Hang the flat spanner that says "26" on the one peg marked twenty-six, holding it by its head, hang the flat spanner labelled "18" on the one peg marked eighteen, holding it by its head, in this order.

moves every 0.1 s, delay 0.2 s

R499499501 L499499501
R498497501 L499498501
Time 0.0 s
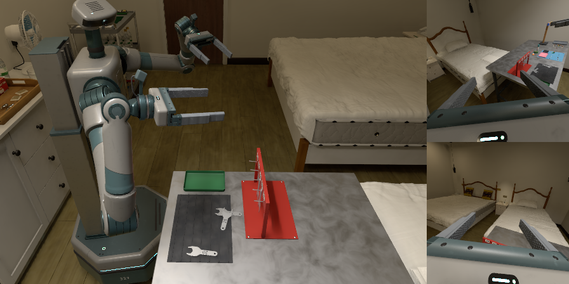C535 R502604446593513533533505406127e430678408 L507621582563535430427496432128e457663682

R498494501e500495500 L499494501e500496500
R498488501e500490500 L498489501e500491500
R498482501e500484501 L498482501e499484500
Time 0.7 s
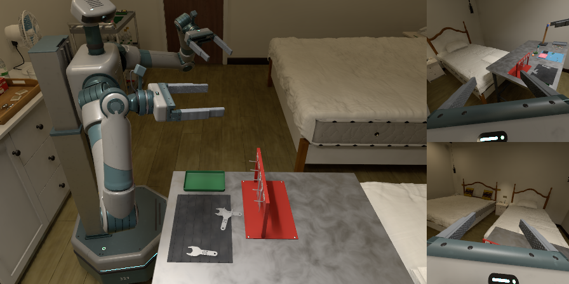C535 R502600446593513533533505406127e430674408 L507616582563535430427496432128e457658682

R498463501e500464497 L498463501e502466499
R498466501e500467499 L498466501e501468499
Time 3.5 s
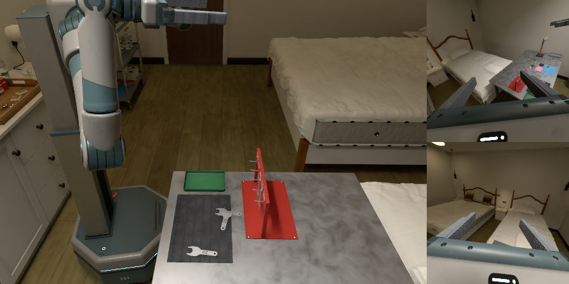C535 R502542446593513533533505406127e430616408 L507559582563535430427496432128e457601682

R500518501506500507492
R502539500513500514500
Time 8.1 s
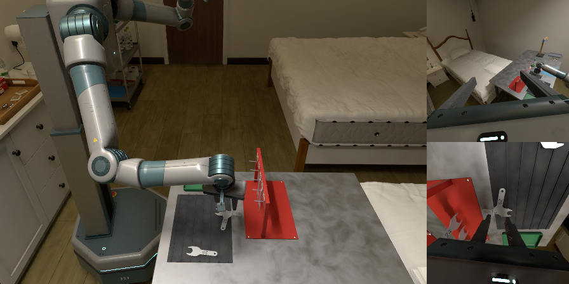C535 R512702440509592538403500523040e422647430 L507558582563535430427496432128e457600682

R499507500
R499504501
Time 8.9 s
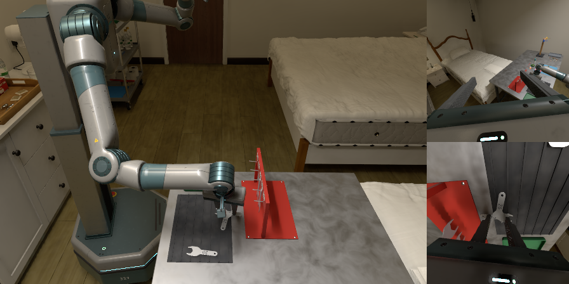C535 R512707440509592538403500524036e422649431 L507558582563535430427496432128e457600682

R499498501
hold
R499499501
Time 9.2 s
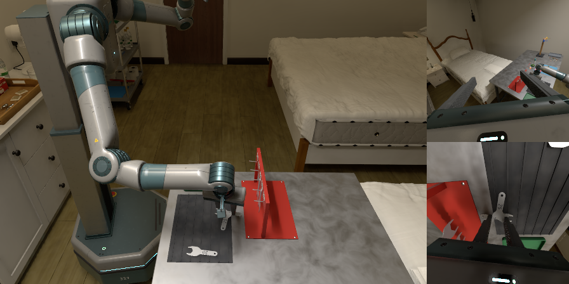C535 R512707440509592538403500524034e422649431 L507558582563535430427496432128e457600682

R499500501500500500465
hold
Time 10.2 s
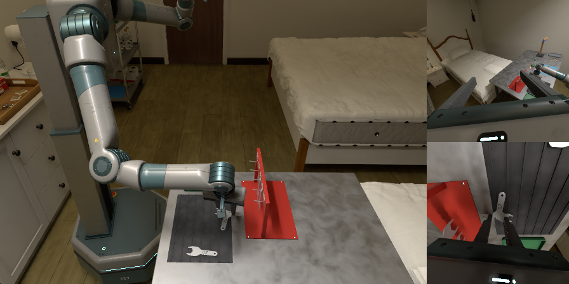C535 R512707440509592538403500524032e423648431 L507558582563535430427496432128e457600682

R502476497496491490500e492498494
R504478495494485483500
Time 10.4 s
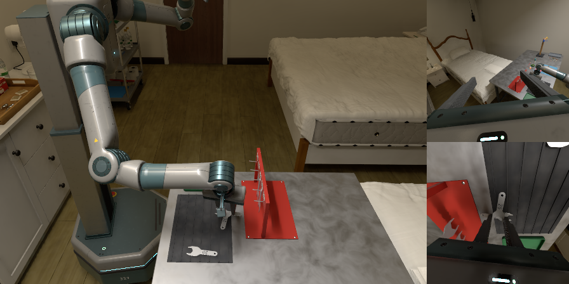C535 R512706440509592538403500523032e422648431 L507559582563535430427496432128e457600682

R506485492491478475500
R508490490487473469500
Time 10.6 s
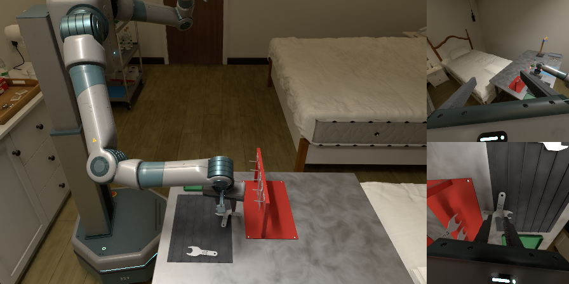C535 R513702440511592537402504520032e421647429 L507558582563535430427496432128e457600682

R509494488483469465500
R510495488480468464500
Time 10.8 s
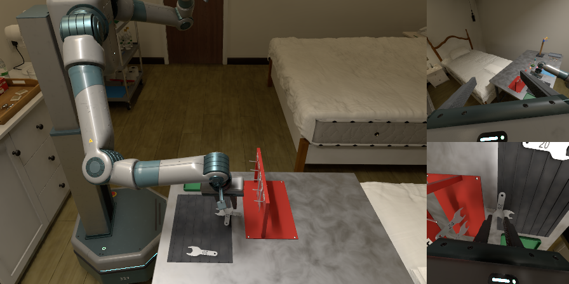C535 R514699439518592535402516510032e418648428 L507558582563535430427496432128e457600682

R510495487476468464500
R510495487473469465500
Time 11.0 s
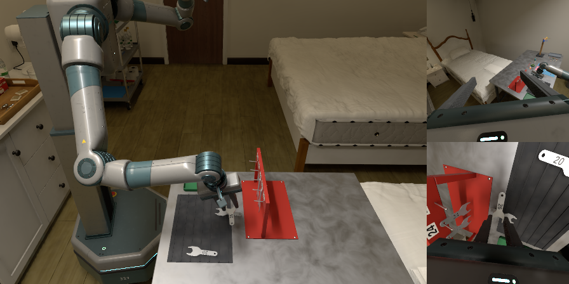C535 R515699437529590531406533493032e411648427 L507558582563535430427496432128e457600682

R509495486470470466500
R509494486468472467500e461505505
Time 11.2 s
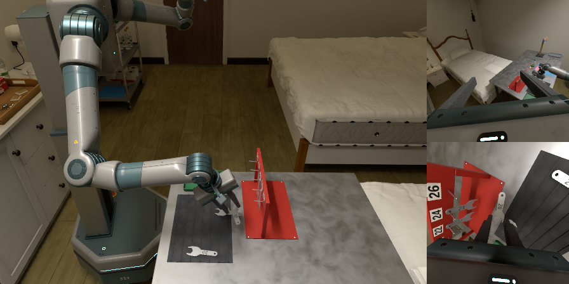C535 R517698435541587527417548473032e405648426 L507558582563535430427496432128e457600682

R508494486465473468500
R508493486463475469500
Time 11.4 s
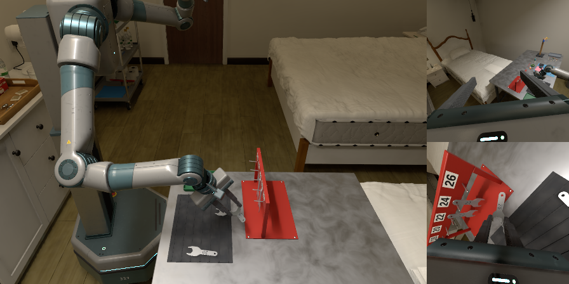C535 R519698433553582522433556452032e398648426 L507558582563535430427496432128e457600682

R508493486460477471500
R507493486459479472500
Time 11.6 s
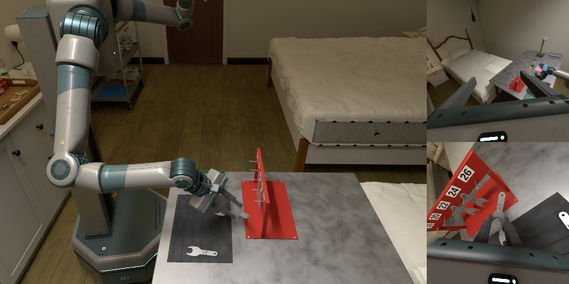C535 R520697431563575517451556434032e392649426 L507558582563535430427496432128e457600682

R507492487458482474500
R506492488460485477500
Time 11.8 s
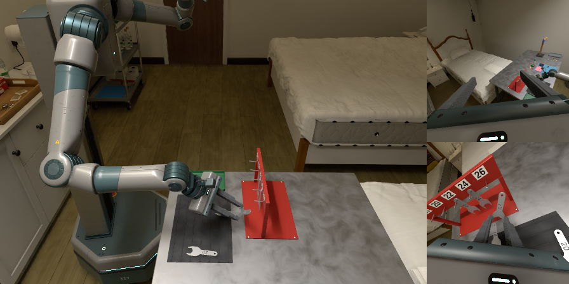C535 R522696428573567512469548418032e387649427 L507558582563535430427496432128e457600682

R504493491466489482500
R503495494475492487500
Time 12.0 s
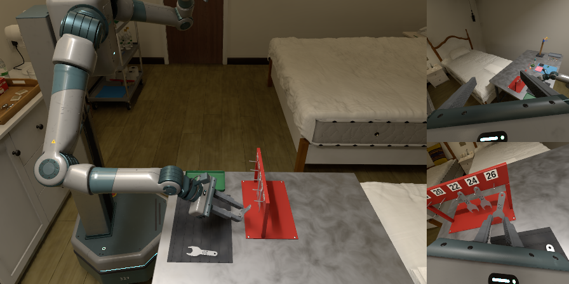C535 R523696426581558506484531406032e383649428 L507558582563535430427496432128e457600682

R501497497484496492500
R500498499492498496500
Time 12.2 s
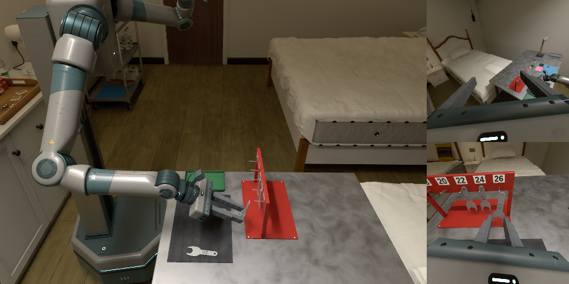C535 R524695424587549501493513401032e381650429 L507558582563535430427496432128e457600682

R499498500
hold
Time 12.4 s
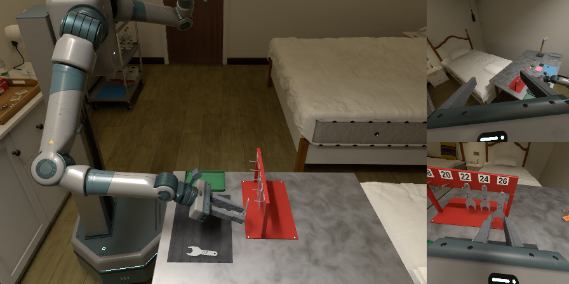C535 R524694423590544499497502400032e380650430 L507558582563535430427496432128e457600682

hold
hold
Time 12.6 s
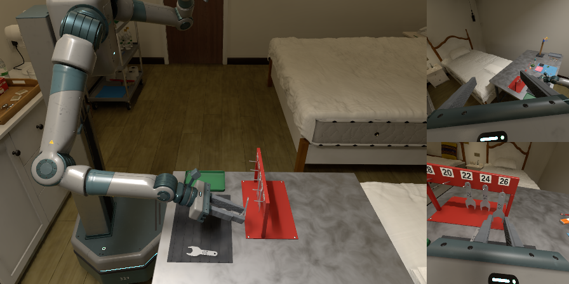C535 R524694423590543498498500400032e380651431 L507558582563535430427496432128e457600682

R505500499
R511501498
R513501498
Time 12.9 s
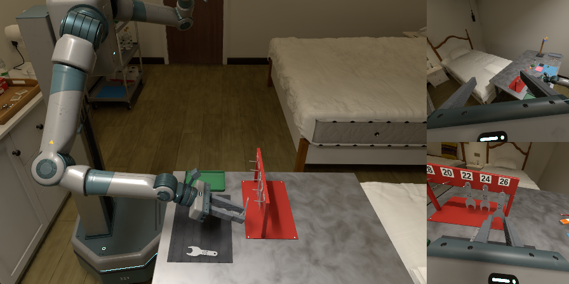C535 R524694423590543498498500400032e380651431 L507558582563535430427496432128e457600682

R512501499
R510500501e513499498
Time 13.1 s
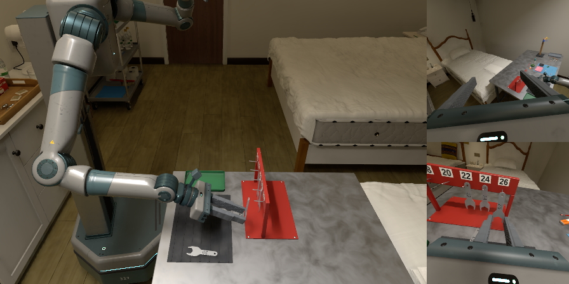C535 R526694423590543498498500400032e381651430 L507558582563535430427496432128e457600682

R509500501e512499498
R510500500e513499498
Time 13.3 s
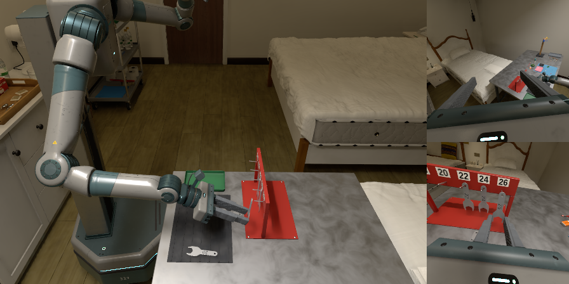C535 R528695422590543498498500400032e383651430 L507558582563535430427496432128e457600682

R511500500
R511501500
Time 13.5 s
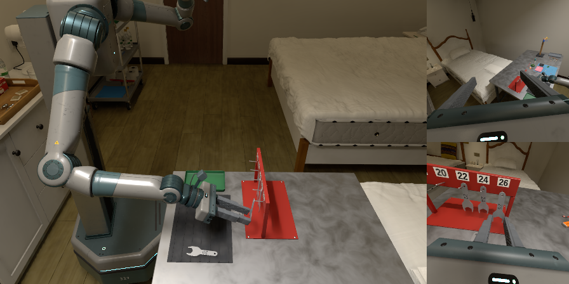C535 R529695422590543498498500400032e385651430 L507558582563535430427496432128e457600682

R511501500
hold
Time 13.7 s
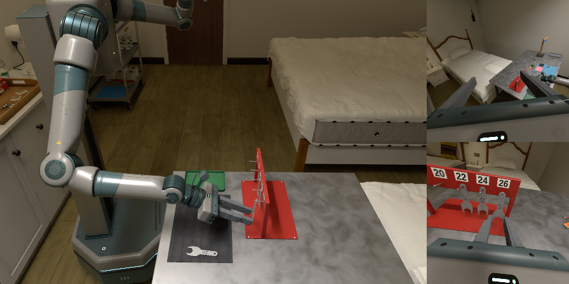C535 R531695422590543498498500400032e387651430 L507558582563535430427496432128e457600682

R504499501
hold
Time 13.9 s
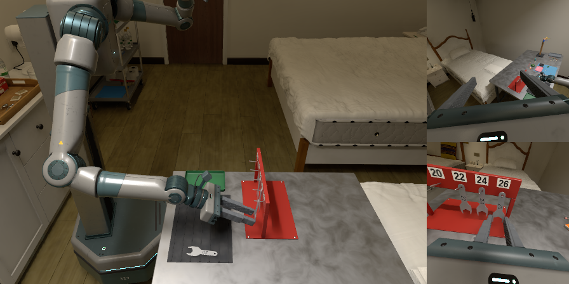C535 R533696422590543498498500400032e389651430 L507558582563535430427496432128e457600682

hold
hold
